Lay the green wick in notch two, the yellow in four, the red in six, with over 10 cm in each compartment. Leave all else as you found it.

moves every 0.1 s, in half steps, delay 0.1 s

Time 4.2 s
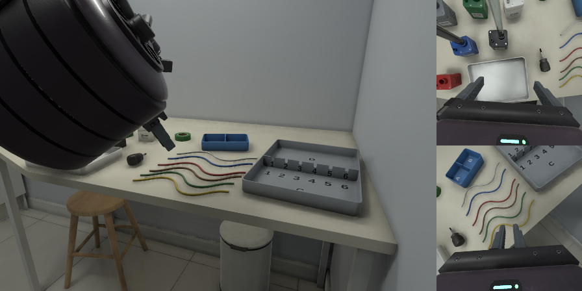C519 R472548395538586533552509415017e478502293 L404540443513597520585500447110e341519370

R456520536490520523500
R460518534488518524500
R463518531487518526500
R466520531487518526500
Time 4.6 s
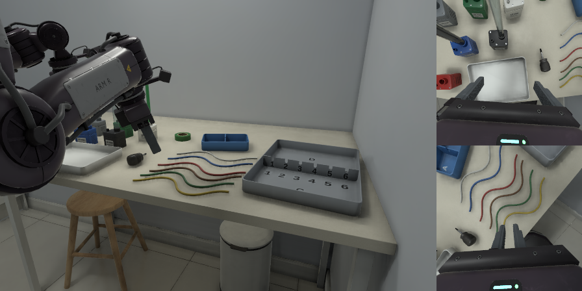C519 R463553403526595520536510407017e450517307 L404540443513597520585500447110e341519370

R467524530485516525500
R468528528485516525500
R474532525487516523500
R479534519488516519500
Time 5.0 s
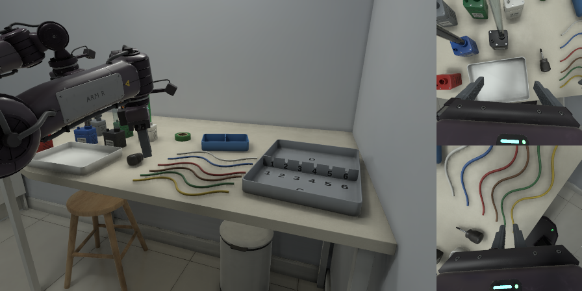C519 R456559410508600506523504403017e434519322 L404540443513597520585500447110e341519370

R486526512491510513500
hold
hold
hold
